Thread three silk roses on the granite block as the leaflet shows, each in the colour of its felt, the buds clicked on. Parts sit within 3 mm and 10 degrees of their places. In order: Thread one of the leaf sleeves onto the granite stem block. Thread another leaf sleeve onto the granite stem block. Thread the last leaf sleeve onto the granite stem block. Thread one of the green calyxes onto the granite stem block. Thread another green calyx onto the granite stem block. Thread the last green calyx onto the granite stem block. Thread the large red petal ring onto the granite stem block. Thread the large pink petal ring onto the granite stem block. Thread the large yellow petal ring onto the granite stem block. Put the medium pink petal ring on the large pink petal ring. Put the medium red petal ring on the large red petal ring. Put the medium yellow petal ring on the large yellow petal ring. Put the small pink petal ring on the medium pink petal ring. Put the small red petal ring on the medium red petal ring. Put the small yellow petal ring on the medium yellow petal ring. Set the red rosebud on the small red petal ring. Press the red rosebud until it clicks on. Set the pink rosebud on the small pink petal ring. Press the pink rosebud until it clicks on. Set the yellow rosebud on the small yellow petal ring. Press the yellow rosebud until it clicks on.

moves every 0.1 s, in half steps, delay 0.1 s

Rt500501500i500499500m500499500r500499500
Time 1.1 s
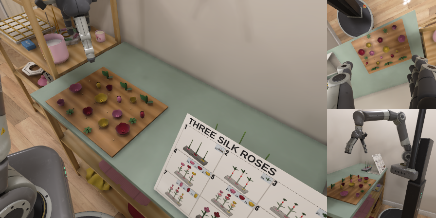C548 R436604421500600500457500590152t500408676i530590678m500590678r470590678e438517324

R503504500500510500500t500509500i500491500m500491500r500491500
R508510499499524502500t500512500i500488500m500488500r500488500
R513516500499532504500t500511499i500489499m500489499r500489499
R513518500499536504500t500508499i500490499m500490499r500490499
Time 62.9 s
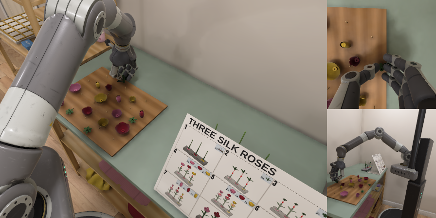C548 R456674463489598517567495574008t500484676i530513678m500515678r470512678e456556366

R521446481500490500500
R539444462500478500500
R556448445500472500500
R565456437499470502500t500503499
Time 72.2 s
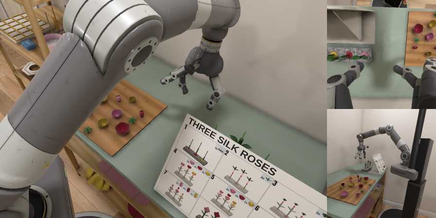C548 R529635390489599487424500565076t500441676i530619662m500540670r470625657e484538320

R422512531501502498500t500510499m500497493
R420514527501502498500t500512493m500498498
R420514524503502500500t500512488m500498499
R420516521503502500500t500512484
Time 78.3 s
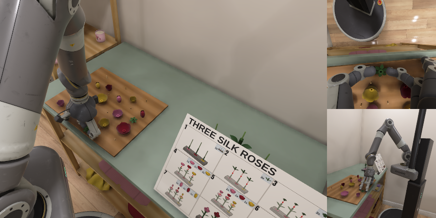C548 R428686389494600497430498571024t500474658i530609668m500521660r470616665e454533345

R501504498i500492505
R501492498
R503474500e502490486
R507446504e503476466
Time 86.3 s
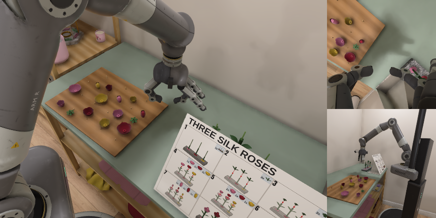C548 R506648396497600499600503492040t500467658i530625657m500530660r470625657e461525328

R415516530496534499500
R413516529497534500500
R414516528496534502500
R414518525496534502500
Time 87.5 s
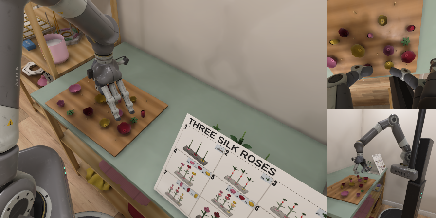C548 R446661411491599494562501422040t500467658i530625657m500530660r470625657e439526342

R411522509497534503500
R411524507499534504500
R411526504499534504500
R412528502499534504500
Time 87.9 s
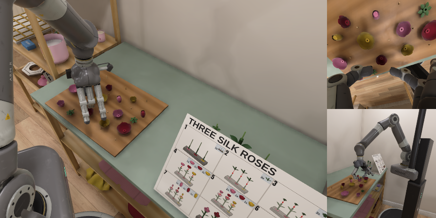C548 R426666413488599495539500408040t500467658i530625657m500530660r470625657e431527346

R415530502499534504500e476510514
R420530499499532504500
R440530497499526504500
R461528496500518503500
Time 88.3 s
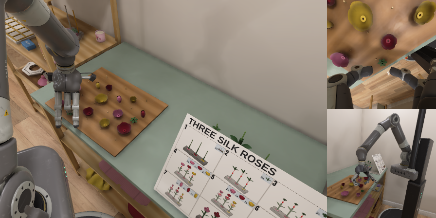C548 R408673412484599497515500401040t500467658i530625657m500530660r470625657e424530349

R481518497500510503500
hold
hold
hold
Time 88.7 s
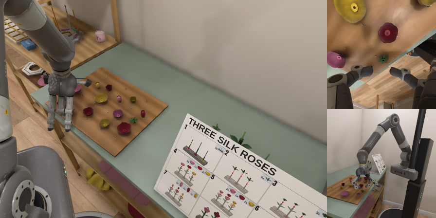C548 R404676412483598498508500400040t500467658i530625657m500530660r470625657e422531351

R505518497501488493500
R508538494503476487500
R505542494503476487500
R505534494502482488500
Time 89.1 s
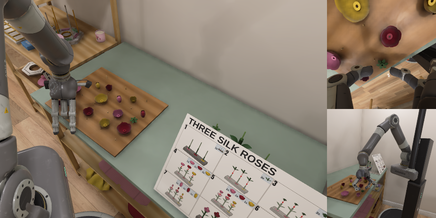C548 R405682411489599498519500402040t500467658i530625657m500530660r470625657e420533353

R504526495501490493500
R501518498
R500510500
hold
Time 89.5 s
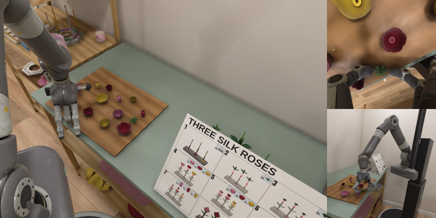C548 R406687411493600498526500403040t500467658i530625657m500530659r470625657e417536357

hold
Rt500502501m500499501
R500500500t500505501m500496501
hold
Rt500504500m500495500
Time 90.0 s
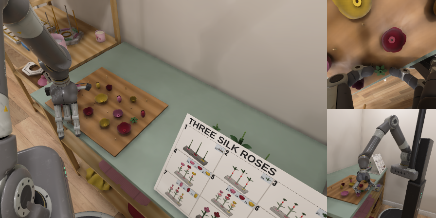C548 R406687411493600498526500403035t500470658i530625657m500528660r470625657e417536357

Rt500503500m500495500
Rt500503500m500495500
Rm500495500
Rt500498500m500499500
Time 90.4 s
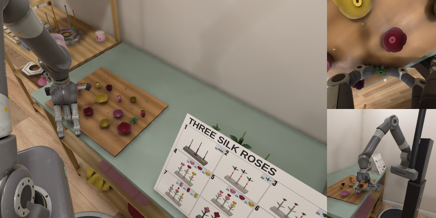C548 R406687411493600498526500403027t500473658i530625657m500523660r470625657e417536357

Rt500500499i500497502m500498499r500498502
Rt500501499i500493506m500496498r500493506
Rt500502499i500493506m500497498
Rt500503499i500492506m500496499r500492506
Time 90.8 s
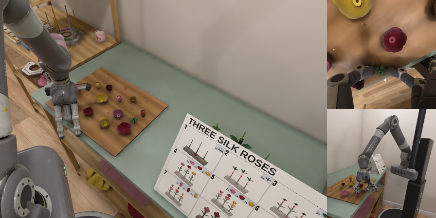C548 R406687411493600498526500403026t500473657i530621660m500522659r470621660e417536357

Ri500492506r500492506
Ri500492506r500492506
Rt500503499i500492505m500496499r500492505
Ri500492505r500492505
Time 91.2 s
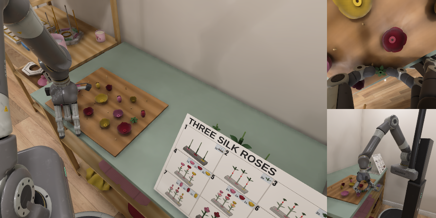C548 R406687411493600498526500403025t500473657i530612667m500521659r470612667e417536357

Ri500492505r500493504
Rt500503499i500492505m500495498r500493504
hold
R500498500
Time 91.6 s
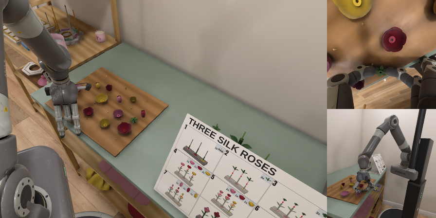C548 R406687411493600497526499403024t500473657i530607670m500521660r470603672e417536357

R499488502
R502472501
R517448504503496500500
R539430509503492500500
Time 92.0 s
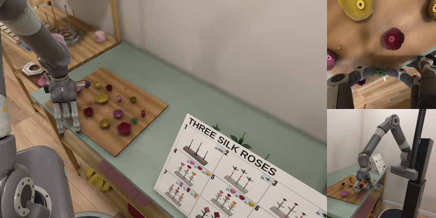C548 R406682411493600498526500403024t500473657i530602673m500521660r470601673e417535355

R559430513500492500500
R575440516499492502500
R585448516499490502500
R591452516500490500500
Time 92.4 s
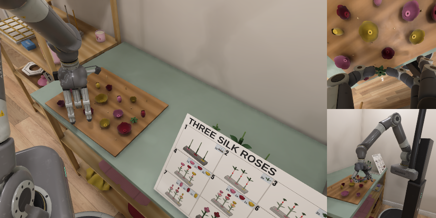C548 R421667414493600498532501405024t500473657i530601673m500521660r470601673e423528347

R592458512500492500500
R593460507500492500500
R596462504502492501500
R595466499500492500500
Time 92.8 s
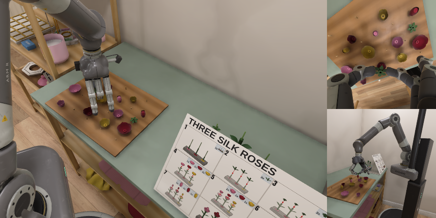C548 R441658417493600498539501408024t500473657i530601673m500521660r470601673e431526344

R596468497501490498500
R596468494501490498500
R598468488500492500500
R598470486500492500500
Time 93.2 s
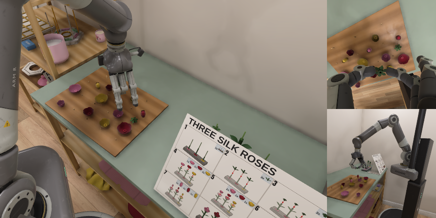C548 R463650416493600498546502411024t500473657i530601673m500521660r470601673e439525341

R597472484500492500500
R595474480500492500500
R596474476500490500500
R596474473502490501500
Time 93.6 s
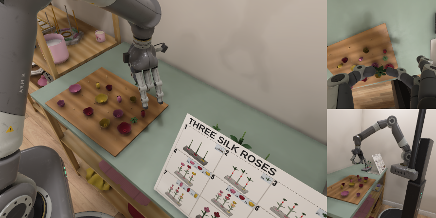C548 R485644412493600498552502414024t500473657i530601673m500521660r470601673e447526339

R594476469502492501500
R594478466500492500500
R592478462501492498500e538508485
R591478459501492498500e540508484
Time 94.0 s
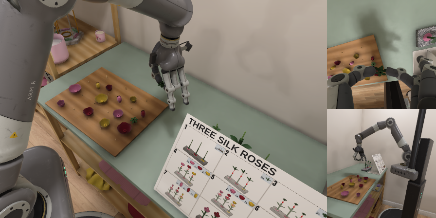C548 R506639405492600498558503418024t500473657i530601673m500521660r470601673e455528337

R590480455500490500500e539508488
R588482454500490500500e539510488
R586484450500492500500
R586484444500492500500
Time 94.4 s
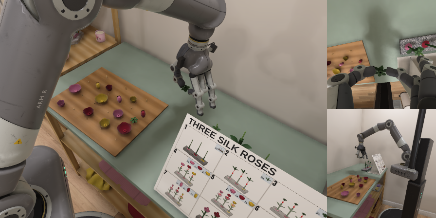C548 R526634395492600498563503423024t500473657i530601673m500521660r470601673e463529333

R584486443500492500500
R581488440500492500500
R579492436500490500500
R576492434501490498500
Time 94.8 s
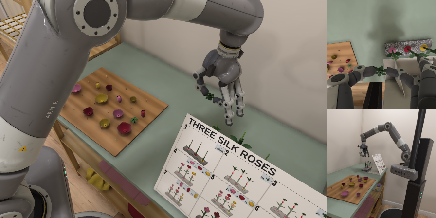C548 R545631382492600498568504427024t500473657i530601673m500521660r470601673e472533330

R575498429501492498500
R570502428500492500500
R565512429500492500500
R555520434500492500500
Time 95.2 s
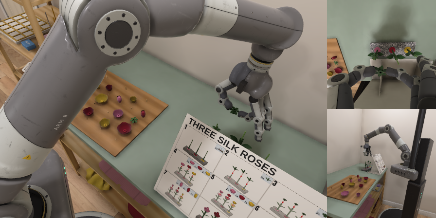C548 R561631367492600498573504432024t500473657i530601673m500521660r470601673e481537325

R538528451500494500500
R522530471500496500500
R507522488
hold
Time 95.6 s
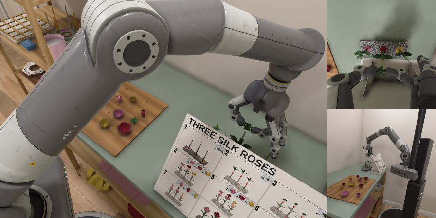C548 R569638357491600497576505435024t500473657i530601673m500521660r470601673e487541322

hold
hold
R502506501
R503512503
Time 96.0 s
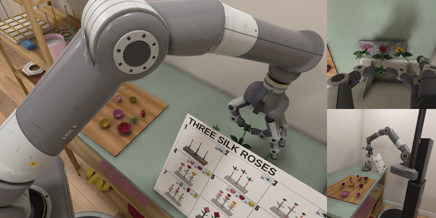C548 R569638357492600497576504435024t500473657i530601673m500521660r470601673e487541322

R503518503
R502518501
R500512500
hold
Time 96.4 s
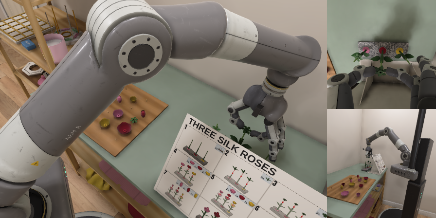C548 R569641358492600497576505435024t500473657i530601673m500521660r470601673e488542323

hold
hold
R500524500
R500546500
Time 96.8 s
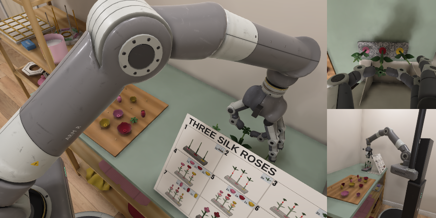C548 R569642358492600497576504435024t500473657i530601673m500521660r470601673e488542323

R500546500t500503500i500499500
R500530500i500500499r500501500
R498514499i500502499r500502499
hold
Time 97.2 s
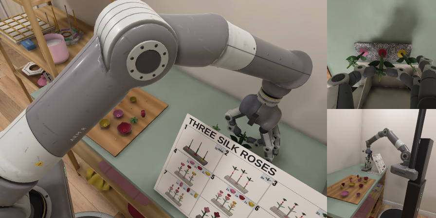C548 R569651358492600497576505435023t500474658i530600673m500520659r470602673e490545324

hold
Rt500501500i500499500m500498499
R500500500t500500499m500499500r500499500
R500498500t500498500m500502500
R500496500t500497500m500503500
R500484500t500496500m500504500
R500468500t500494500i500506497m500508500r500507497
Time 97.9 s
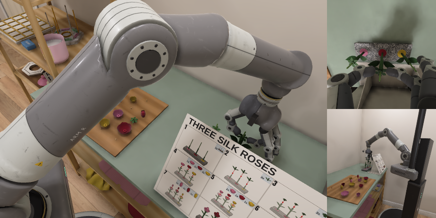C548 R569650358492600497576505435026t500473658i530602673m500522659r470602673e490545324

R500448500i500514491r500515491
R499434502i500517489r500517489
R493428520501502498500i500515489r500513490
R485432542503506497500r500509493
